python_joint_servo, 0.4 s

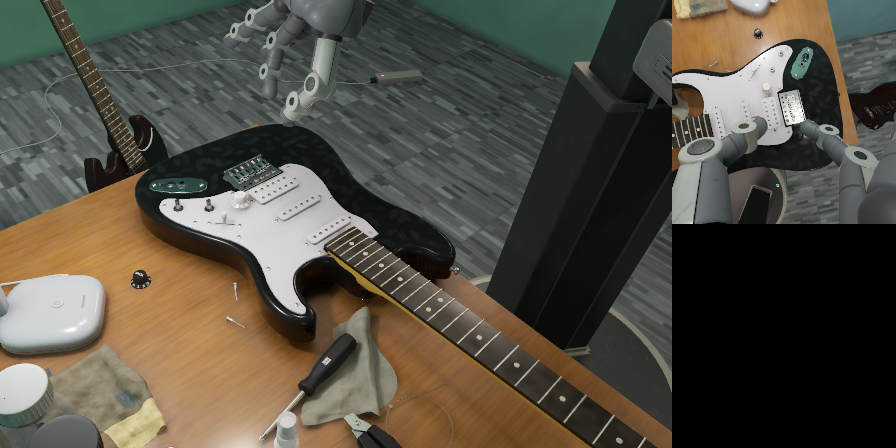R joints 85 33 -29 112 55 38 -9, -60 -586 933, 13 -40 -90, -95 -31 0, 40, tips 0 -33 176, 30 124 157, 0 30 178, -30 125 157. Torso joints 769. Camera 615 -667 1345, -71 18 -68, 17 98 8
arm.servo_j([1.477, 0.580, -0.500, 1.961, 0.968, 0.658, -0.159])
arm.gripper.move(0.040)
arm.move_thumb(0.000, -0.033, 0.176)
arm.move_index(0.030, 0.124, 0.157)
arm.move_middle(0.000, 0.030, 0.178)
arm.move_ring(-0.030, 0.125, 0.157)
torso.move(0.769)

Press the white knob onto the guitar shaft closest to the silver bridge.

finish()
